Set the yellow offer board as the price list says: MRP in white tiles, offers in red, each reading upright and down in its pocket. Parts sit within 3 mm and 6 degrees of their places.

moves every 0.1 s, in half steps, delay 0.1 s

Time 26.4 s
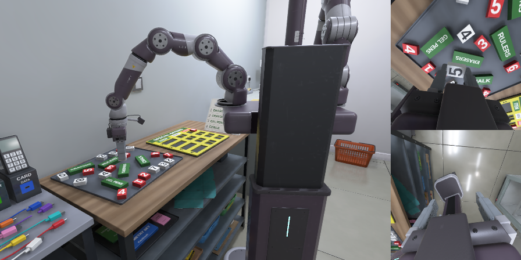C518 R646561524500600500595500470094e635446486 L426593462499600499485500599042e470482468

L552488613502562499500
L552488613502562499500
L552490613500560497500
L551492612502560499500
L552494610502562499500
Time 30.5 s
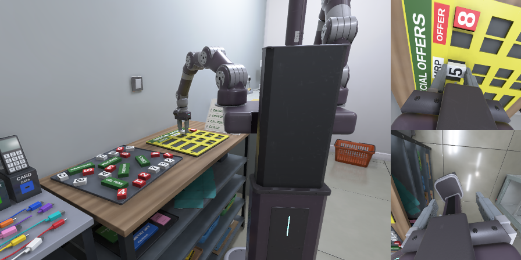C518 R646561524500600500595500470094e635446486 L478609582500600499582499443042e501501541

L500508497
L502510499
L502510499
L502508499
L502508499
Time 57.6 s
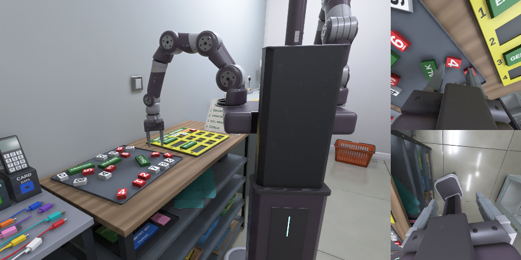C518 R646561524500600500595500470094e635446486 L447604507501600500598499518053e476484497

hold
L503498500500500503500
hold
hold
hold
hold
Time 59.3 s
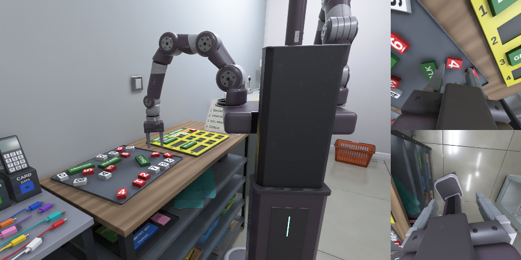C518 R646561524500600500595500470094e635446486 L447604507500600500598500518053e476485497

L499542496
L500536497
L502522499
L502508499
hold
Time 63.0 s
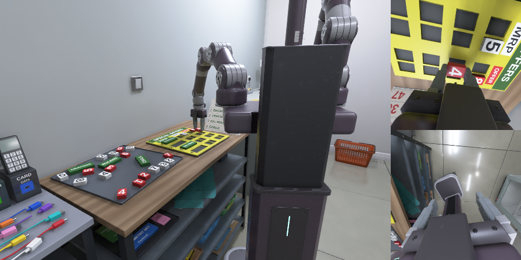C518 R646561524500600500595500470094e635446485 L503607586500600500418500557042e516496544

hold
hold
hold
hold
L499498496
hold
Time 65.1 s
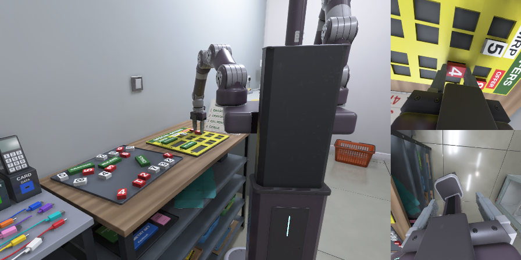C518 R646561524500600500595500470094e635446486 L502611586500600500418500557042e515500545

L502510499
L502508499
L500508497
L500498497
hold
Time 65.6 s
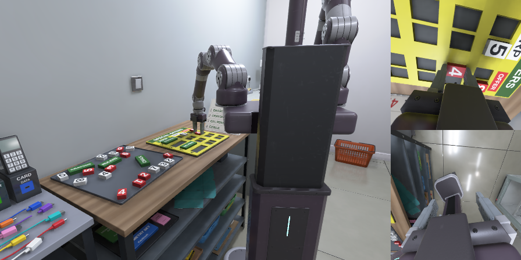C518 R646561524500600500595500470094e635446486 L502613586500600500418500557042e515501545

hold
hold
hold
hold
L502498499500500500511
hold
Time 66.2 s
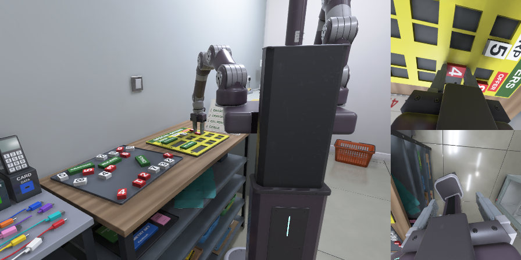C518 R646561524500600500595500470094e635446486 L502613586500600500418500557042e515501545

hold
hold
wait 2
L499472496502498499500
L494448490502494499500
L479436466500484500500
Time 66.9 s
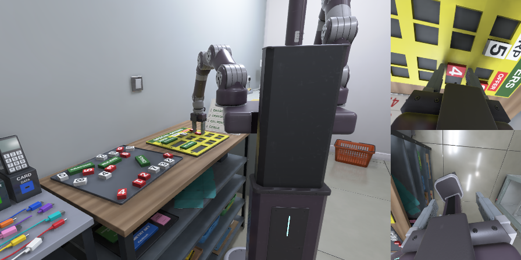C518 R646561525500600500595500470094e635446486 L502609586500600501417500556053e515496544

L459438440500476500500
L444448419500470500500
L436462407497468500500
L432474403497468500500
L431480401498468501500
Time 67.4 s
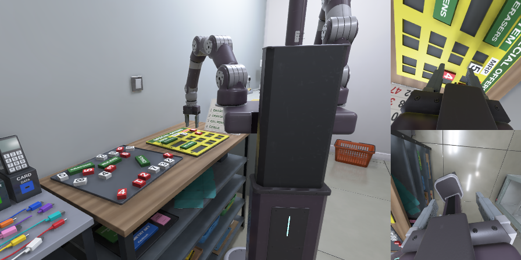C518 R646561524500600500595500470094e635446486 L489596567500600501406500534053e506481530

L431484398498468501500
L431488398498468501500
L430490399498468501500
L430492397497468500500
L430494397497468500500
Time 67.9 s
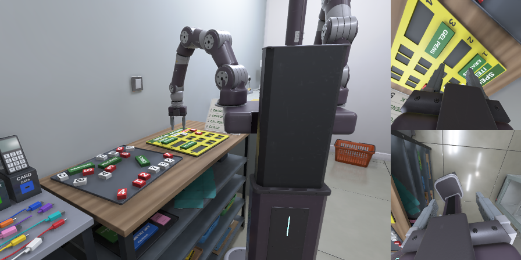C518 R646561524500600500595500470094e635446486 L470593540500600501400500505053e493475514

L431498398498468501500
L430500399498468501500
L430500399498470501500
L431504398498468501500
L431510398498468501500
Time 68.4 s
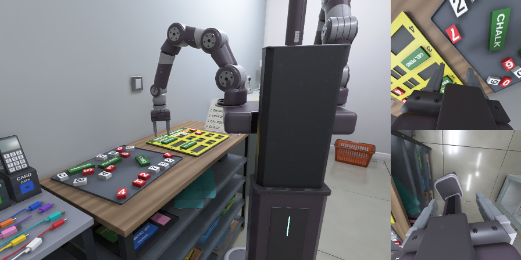C518 R646561524500600500595500470094e635446486 L451593513500600501403501475053e481476497

L431518401498468501500
L436528407498470501500
L452536428497476503500
L470542452497484503500
L485530476498492501500
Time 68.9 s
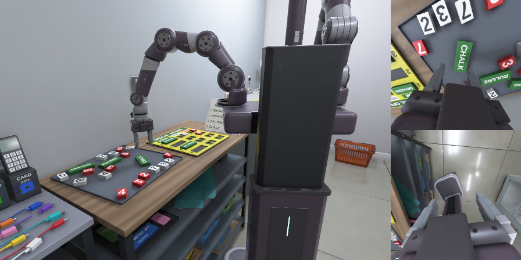C518 R646561524500600500595500470094e635446486 L435600490500600501413501451053e471485484

L496514493
L502504499
hold
hold
hold
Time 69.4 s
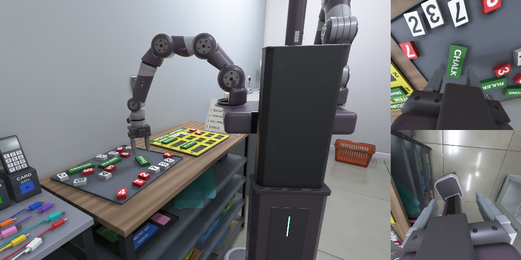C518 R646561524500600500595500470094e635446486 L434604488500600501414500449053e470487484

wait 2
L503498500
hold
L501498502
hold
L503498500
L503502500
L503520500
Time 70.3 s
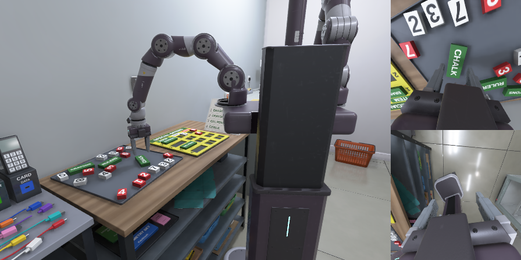C518 R646561524500600500595500470094e635446486 L434604488500600500414500449053e470487484

L503538500500498500500
L503542500
L500536500
L500522500
L503508500
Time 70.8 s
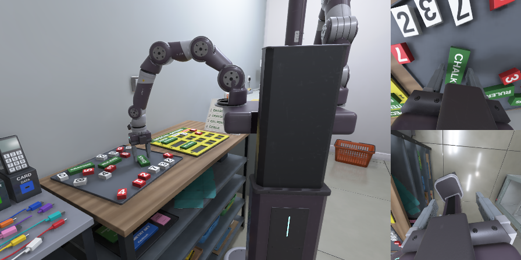C518 R646561524500600500595500470094e635446486 L434614489500600500414500448053e467495485

hold
hold
L502498499
hold
L502498499500500500478
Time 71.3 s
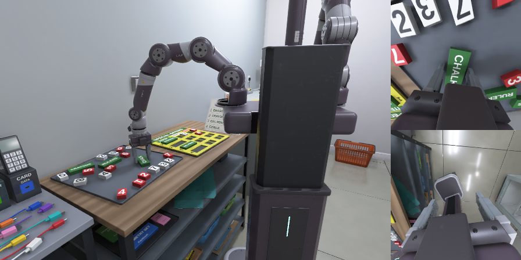C518 R646561524500600500595500470094e635446486 L434614489500600501414500448053e467496485

hold
hold
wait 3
L503472500498502501500
L507446502498506501500
L527430513500520500500
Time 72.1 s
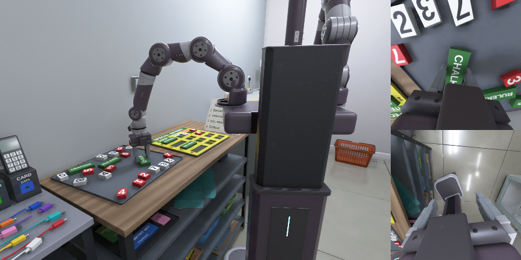C518 R646561524500600500595500470094e635446486 L434611489499600500414499450043e469490485

L555428527500534500500
L579440540499542498500
L597456549500546497500
L605472552500548497500
L606482554500548497500
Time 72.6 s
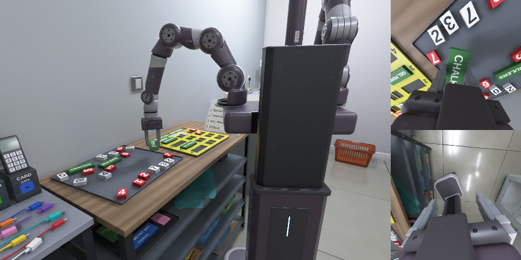C518 R646561524500600500595500470094e635446486 L453595498499600500402499482043e483474492

L609492554500548497500
L611498555502548499500
L609506554502548499500
L608514552502548499500
Re501500502 L605524552502548499500e557518557
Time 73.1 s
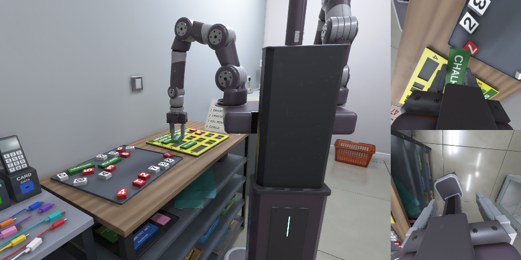C518 R646561524500600500595500470094e635446486 L482595514499600500404499527043e497471506

Re503500503 L600536549500546497500e560532554
L579542537499536498500
Re501500502 L552542524500524500500e534542531
Re503500503 L524528513e525532508
Re503500503 L507512505500504500500e513516497
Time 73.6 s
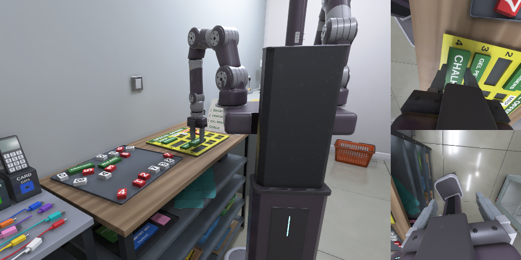C518 R646561525500600500595500470094e636446486 L502606524500600500418500557043e507480517

L500502500
hold
hold
hold
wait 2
L500500497
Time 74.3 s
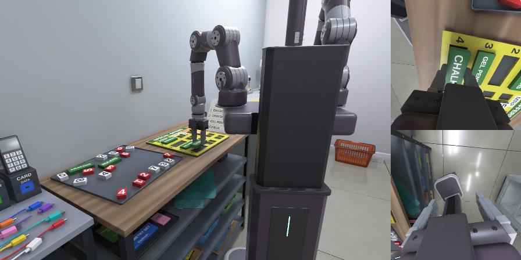C518 R646561524500600500595500470094e636446486 L502607524500600500418500557043e508480517

hold
L500498497
hold
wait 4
L503500500
L504504502501498502500
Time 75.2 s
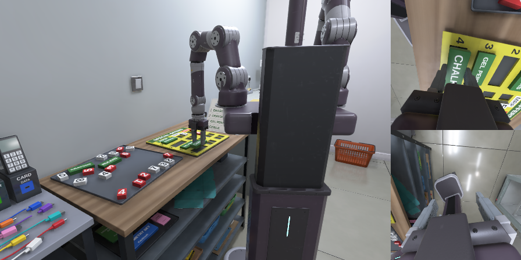C518 R646561524500600500595500470094e636446486 L502607524500600500418500557043e507481518

L503506500
L502508499e494508508
L502510499e492510509
L502510499e494510508
L502510499e495510504
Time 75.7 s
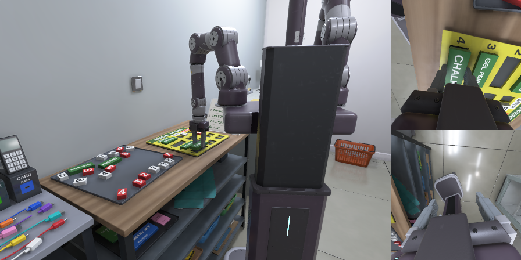C518 R646561524500600500595500470094e636445487 L503610524500600500418499557043e506483520

L502508499e495510504
L503508497
L502508499
L499510498
L500510497
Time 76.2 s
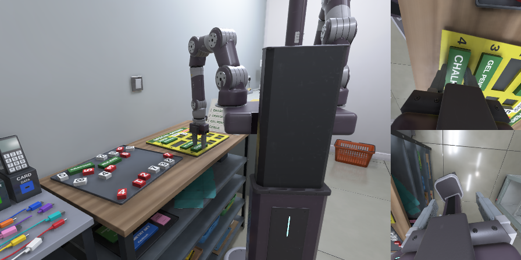C518 R646561524500600500595500470094e636446486 L503613524499600500418499557043e505486521

L502508499
L502498499
hold
hold
hold
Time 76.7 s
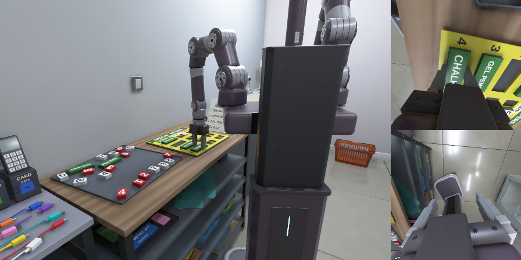C518 R646561524500600500595500470094e636446486 L503613524500600500418499557043e505486522

hold
hold
L502498499500500500510
hold
hold
hold
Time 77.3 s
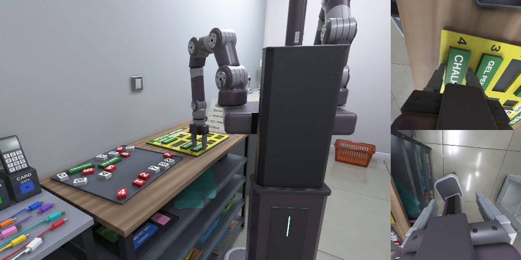C518 R646561524500600500595500470094e636446486 L503613524499600500418499557053e505486522

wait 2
Re499500498 L500474497499502498500e497476497
Re497500497 L492450494499504498500e494450492
Re497500497 L469438482500510500500e473440478
L442438466500514500500
L418450454500516500500
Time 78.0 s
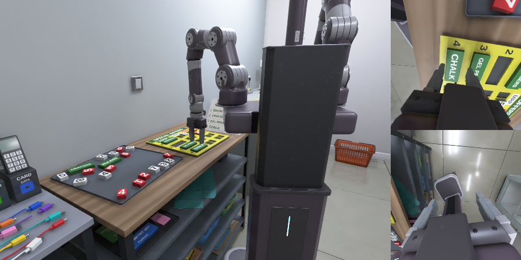C518 R646561524500600500595500470094e636446486 L496601520500600500422500562053e501475516

L407464450500516500500
L412474452499516498500
L418480457499516498500
L420484458500518500500
L413486451500528503500
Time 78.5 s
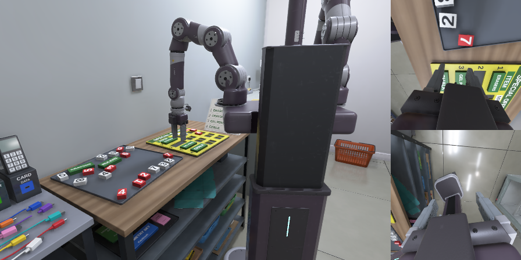C518 R646561524500600500595500470094e636446486 L473595508501600500432501574053e488470501

L402488444500536503500
L397492441498540501500
L397494441498540501500
L397494441498542501500
L397496441498542501500
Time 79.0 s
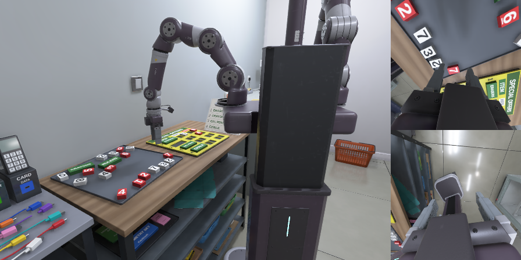C518 R646561524500600500595500470094e636446486 L446593493501600500463500593053e477473487

L397500441498542501500
L397502444500542503500
L397504444500542503500
L398510442500542503500
L401520443500544503500
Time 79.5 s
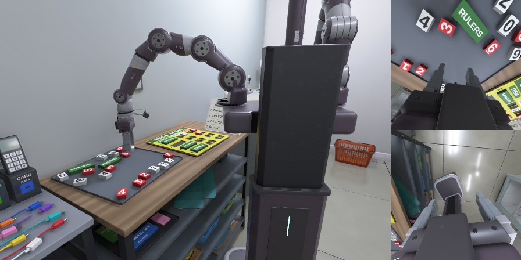C518 R646561524500600500595500470094e636446486 L418594477501600500502500600053e465486477

L410530448500540503500
L433540462500530503500
L459540477498520504500
L482526489498510504500
L495510497
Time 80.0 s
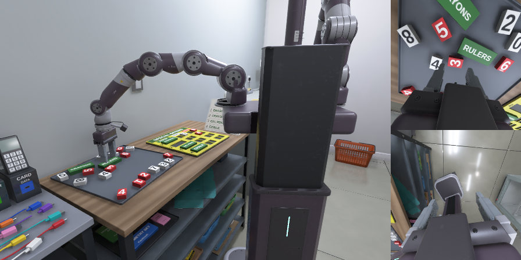C518 R646561524500600500595500470094e636446486 L403604468501600500526500596053e459505472

hold
L502500499500500500500
hold
hold
L501498502
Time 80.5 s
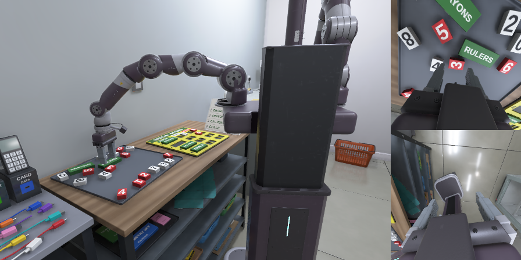C518 R646561524500600500595500470094e636446486 L403604468500600500526500596053e458506472

hold
L504496502
L505496503
hold
L501498502
hold
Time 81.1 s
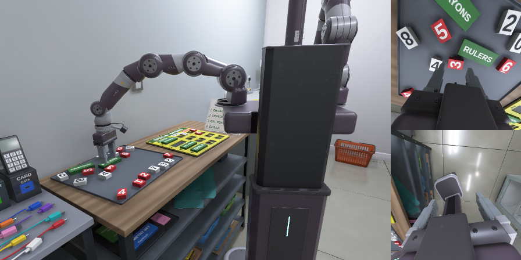C518 R646561524500600500595500470094e636446486 L403604469500600500526500596053e459505472

hold
hold
hold
hold
hold
hold
L502498499
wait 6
L506518500
L507538502500498500500
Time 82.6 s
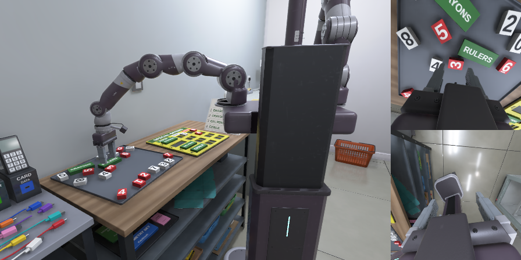C518 R646561524500600500595500470094e636446486 L403606469500600500526500596053e458506472

L506542500
L503536500
L500522500
L503508500
L503502500
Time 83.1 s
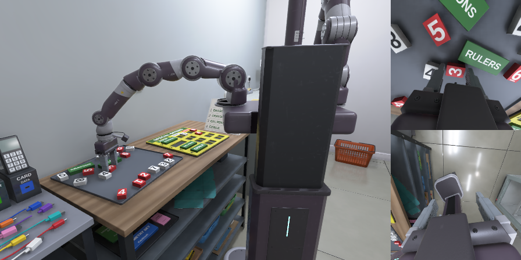C518 R646561524500600500595500470094e636446486 L403614469500600500526500597053e458513472

hold
hold
hold
L503496500500500500479
hold
hold
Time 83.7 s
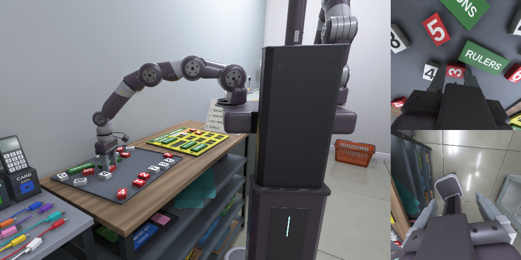C518 R646561524500600500595500470094e636446486 L404614469500600500526500597042e458513472

hold
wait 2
L503472500498502501500
L505444503498506501500
L521424519500518500500
L542420537500530500500
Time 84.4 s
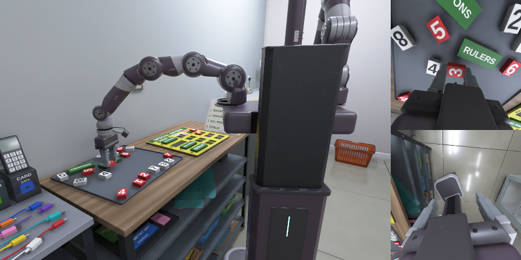C518 R646561524500600500595500470094e636446486 L405604470499600500532501595042e459503473

L565434558500536500500
L581452573500540497500
L587468581500542497500
L590478584502542499500
L591484582502540499500
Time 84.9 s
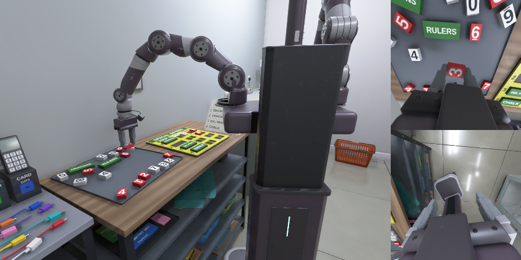C518 R646561524500600500595500470094e636446486 L425592490499600500564501577042e470481484

L593488584500540497500
L593492584500542497500
L593494584502542499500
L593498584502542499500
L593500584502542499500
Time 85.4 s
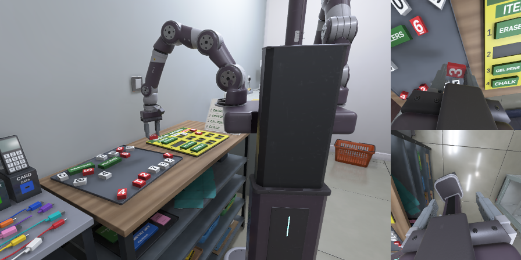C518 R646561524500600500595500470094e636446486 L450591513499600500588501547042e482473499

L593500584502540499500
L593500584502540499500
L593502581502542499500
L591504582502542499500
L593504584500542497500
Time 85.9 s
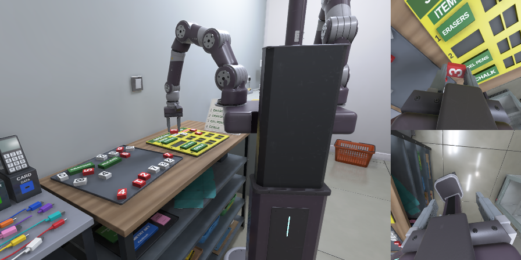C518 R646561524500600500595500470094e636446486 L474592535499600500599501511042e496471515

L593506584502542499500
L594508583502542499500
L593510581502540499500
L591512582502540499500
L591518582502542499500
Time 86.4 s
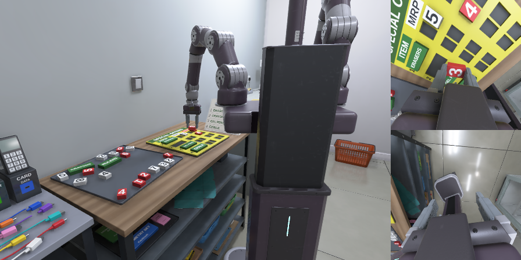C518 R646561524500600500595500470094e636446486 L498594558499600500596501473042e512475530

L589526579502542496500
L582534575503540497500
L564544556502532499500
L540548534502522499500
L520534517
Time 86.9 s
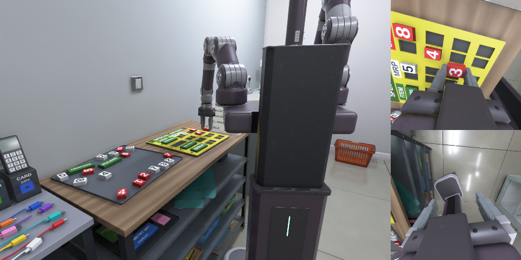C518 R646561525500600500595500470094e635446486 L516605575500600500583500444042e524487542

L507516505
L502504499
hold
hold
hold
hold
